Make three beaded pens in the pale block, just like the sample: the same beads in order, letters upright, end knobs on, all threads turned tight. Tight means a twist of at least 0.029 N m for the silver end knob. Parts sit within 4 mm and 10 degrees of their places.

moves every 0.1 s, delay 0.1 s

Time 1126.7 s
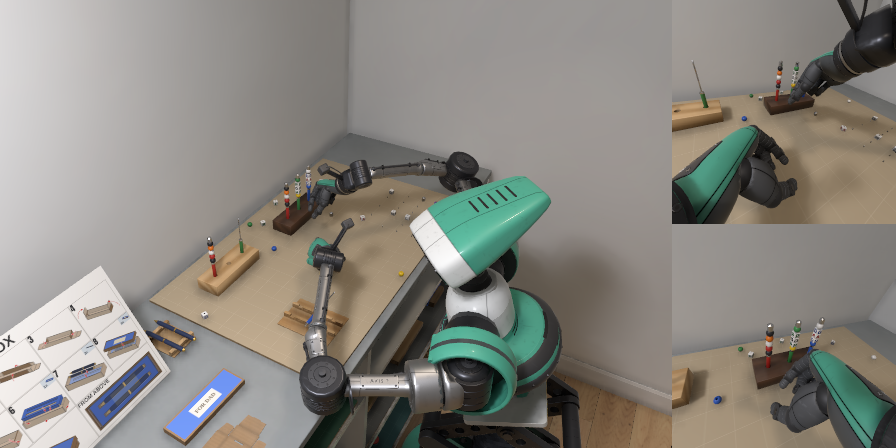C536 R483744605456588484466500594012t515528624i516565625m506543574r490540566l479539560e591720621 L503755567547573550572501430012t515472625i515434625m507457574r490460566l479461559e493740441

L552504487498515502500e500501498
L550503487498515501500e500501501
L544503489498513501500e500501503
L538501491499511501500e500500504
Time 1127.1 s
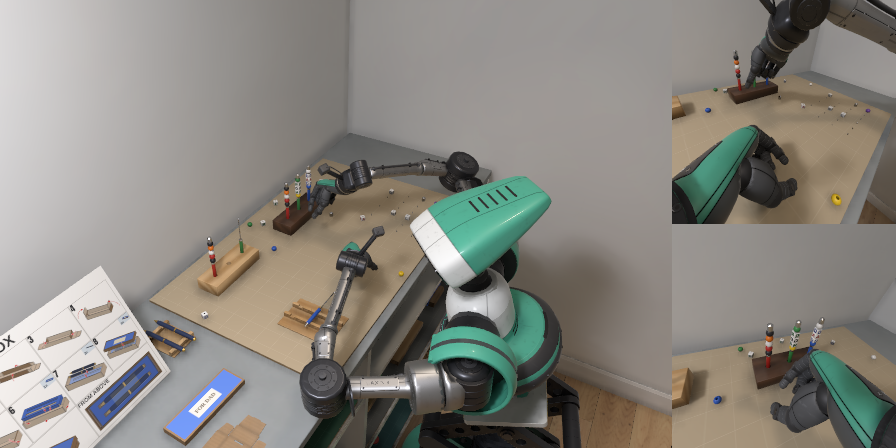C536 R483744605456588484466500594012t515528624i516565625m506543574r490540566l479539560e591720621 L525757560555575537555501416012t515472625i515434625m507457574r490460566l479461559e494740440

L529502493499509501500
L521501495499507500500
L511500497
hold
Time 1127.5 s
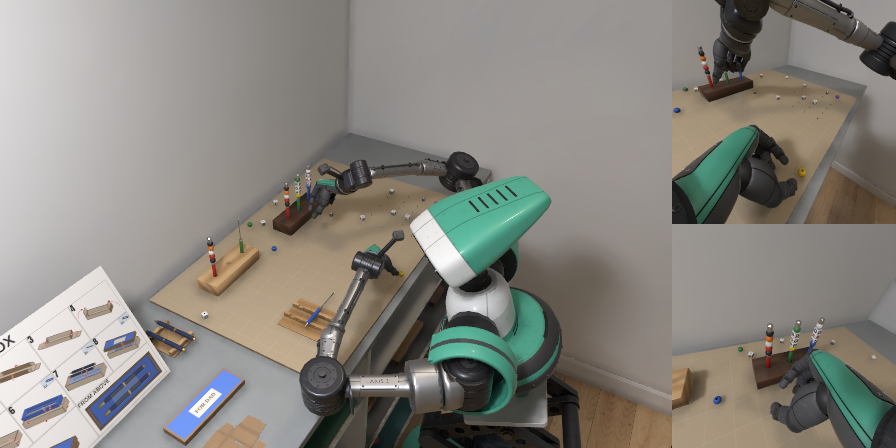C536 R483744605456588484466500594012t515528624i516565625m506543574r490540566l479539560e591720621 L539757557558577528543500410012t515472625i515434625m507457574r490460566l479461559e494740442

hold
hold
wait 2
L505504507
L510510514
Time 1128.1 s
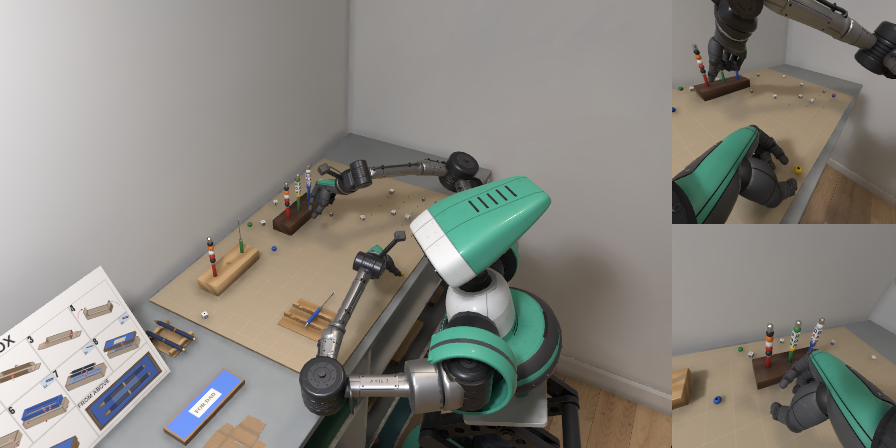C536 R483744605456588484466500594012t515528624i516565625m506543574r490540566l479539560e591720621 L540758557558576527542500409012t515472625i515434625m507457574r490460566l479461559e494740442

L511514514
L508515510
L506513505500500500500
L503510502
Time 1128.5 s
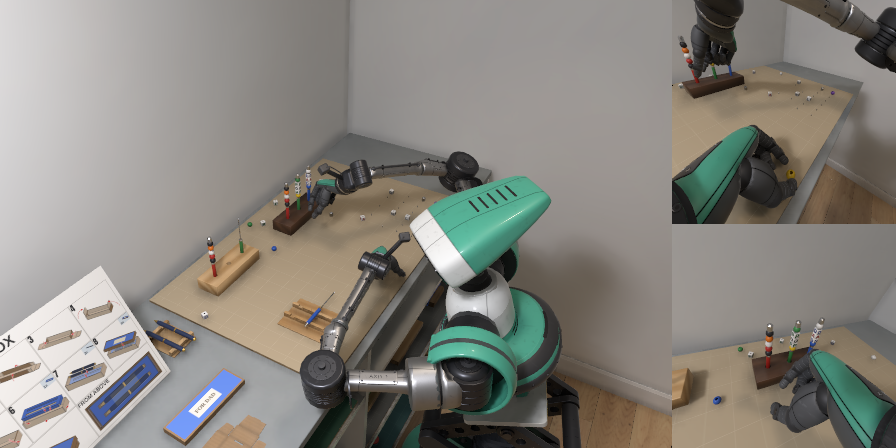C536 R483744605456588484466500594012t515528624i516565625m506543574r490540566l479539560e591720621 L543763562558577527542500409012t515472625i515434625m507457574r490460566l479461559e494742448

L502506501
L501502500
hold
hold
hold
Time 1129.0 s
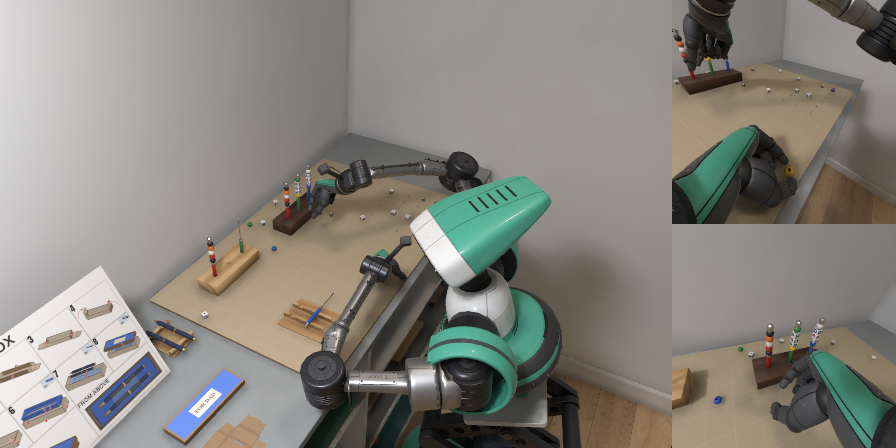C536 R483744605456588484466500594012t515528624i516565625m506543574r490540566l479539560e591720621 L544766563558577527542500409011t515472625i515434625m507457574r490460566l479461559e494744449

Lt500495500i500505500
L501500500500500501500
Lt500494500i501506500
L501500500500500500500t500494500i501506500
Lt499494500i500506500
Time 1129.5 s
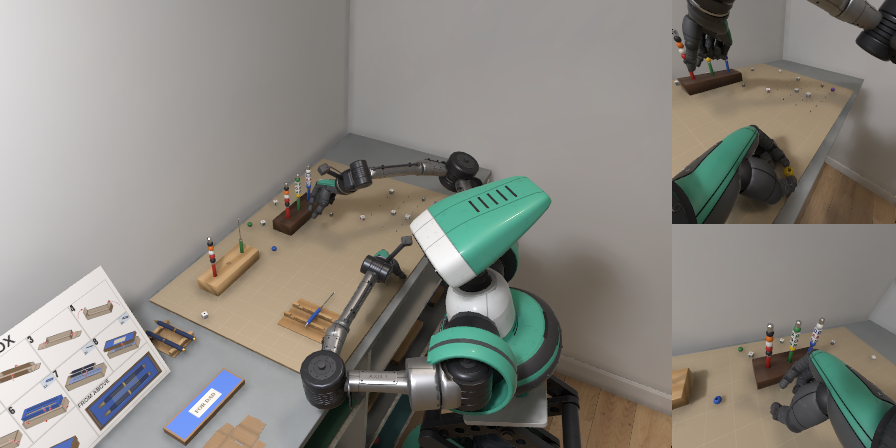C536 R483744605456588484466500594012t515528624i516565625m506543574r490540566l479539560e591720621 L544766562558577527542500409005t516468625i516439626m507457574r490460566l479461559e494744449

L500499500t499496499i500503499
L500491500t500492497i501507497m500500498r500500498l500499498
L497483500500499500500t500493497m500500497r500500497l501500497e499488500
L486481501500496500500t501495498i501504498
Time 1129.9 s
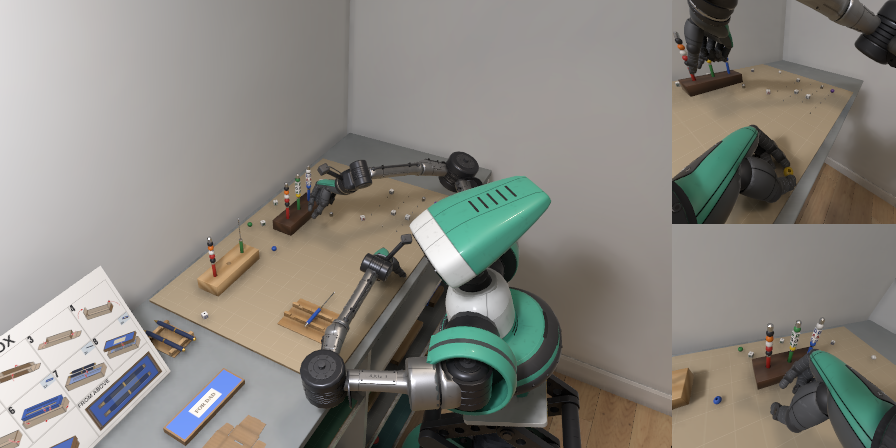C536 R483744605456588484466500594012t515528624i516565625m506543574r490540566l479539560e591720621 L544763562558577527542500409003t515467625i516441625m507457573r490460565l479461558e494743449

L474482501500492500500m500500497r500500497l500500498
L463483502500488500500m500500497
L456484502500486500500r500499498l500499499
L453484502500485500500e500489490
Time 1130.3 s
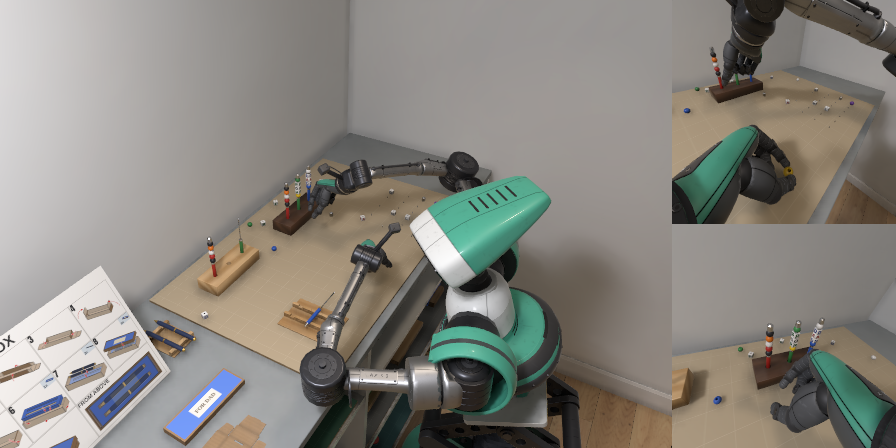C536 R483744605456588484466500594012t515528624i516565625m506543574r490540566l479539560e591720621 L531756563554577535554500416003t515467624i516441625m507456569r490460561l479461556e494738446

L453484502500485500500e500488492
L453484502500485501500e500489495
L452484502500485501500e500490497
L452483502500485500500e501489499
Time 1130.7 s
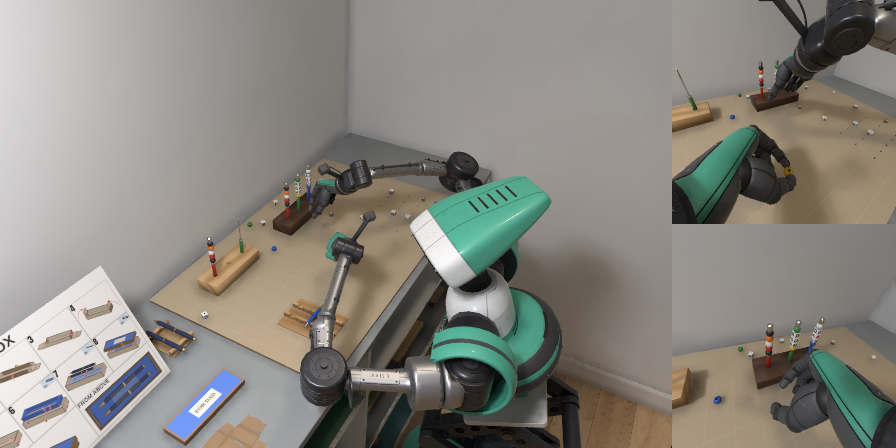C536 R483744605456588484466500594012t515528624i516565625m506543574r490540566l479539560e591720621 L510749565545577546572500430003t515467624i516441625m507456568r491459561l479460555e493734443

L453484503500485500500e501489502
L454484503500484501500
L453485502500484501500
L453483503500485500500
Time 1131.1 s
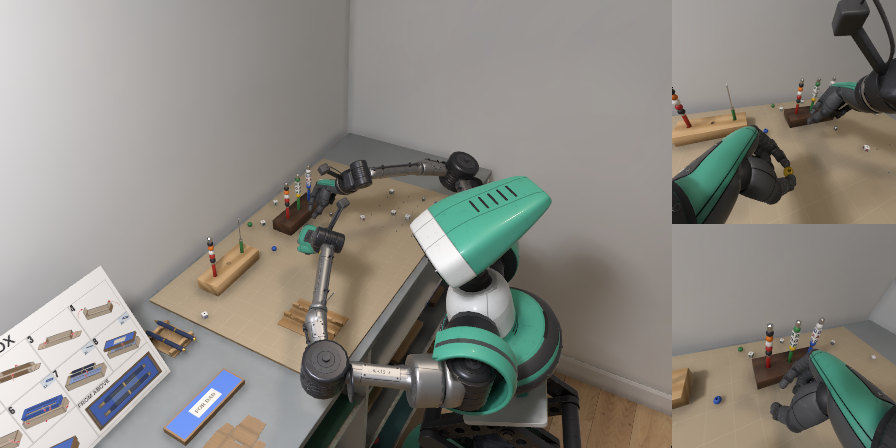C536 R483744605456588484466500594012t515528624i516565625m506543574r490540566l479539560e591720621 L489742566533577555586500448003t515467624i516441625m507456568r491459561l479460555e494730444

L453484503500485500500l500500499
L454484503500484501500t501494498i500505499m500500499r499500499e503485512
L454484503500484501500t501493498i500506499m500499498r499499498l500499498
L453483503500484501500t501492498
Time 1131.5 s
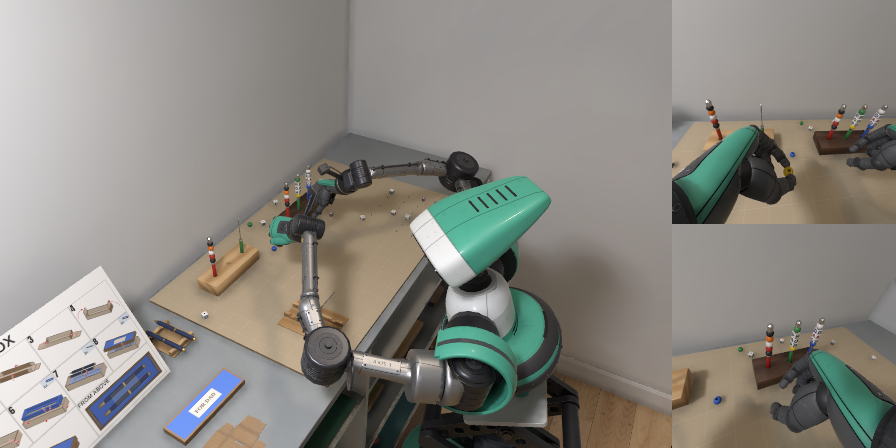C536 R483744605456588484466500594012t515528624i516565625m506543574r490540566l479539560e591719621 L468734568520577561595500469003t516466624i516441625m507456568r490459560l479460555e495725449

L453484503500485501500t501493498i501507498m500499498r500499498l500499498
L454484504500485501500m500500498
L456485504500485500500
L462486503500487501500
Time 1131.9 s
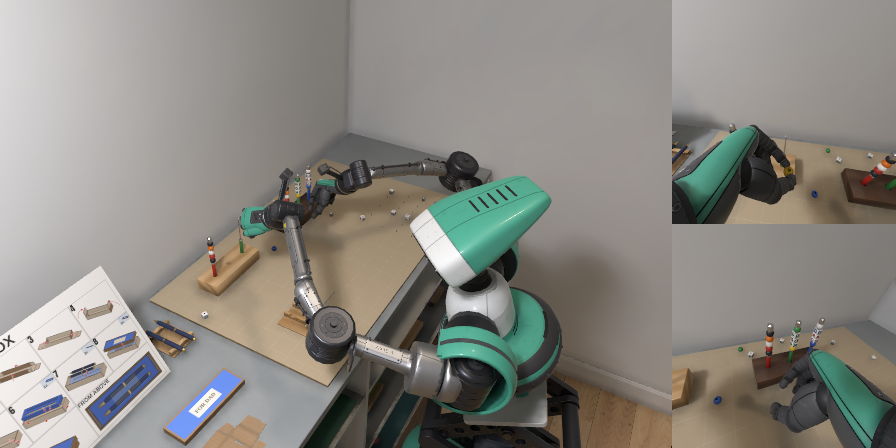C536 R483744605456588484466500594012t515528624i516565625m506543574r490540566l479539560e591719621 L447728569506577564600499491003t516466624i516441625m507455565r490458558l478459553e497720458

L468488502500489501500
L476491502500491501500e511490523
L483493502501494501500e509491517
L491496501501497501500e505494508
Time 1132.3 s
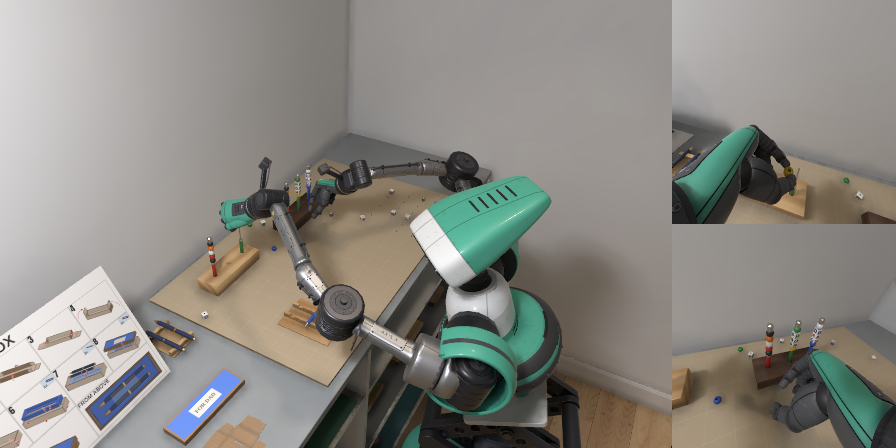C536 R483744605456588484466500594012t515528624i516565625m506543574r490540566l479539560e591719621 L434723570497577564600500506003t516466624i516441625m507456565r490458558l478459552e502716470

Lt500495499i501504499
L500500500500499501500t500496499m500500501r500500501l501501501
L500499500m500500502
Lr500501502l500501502
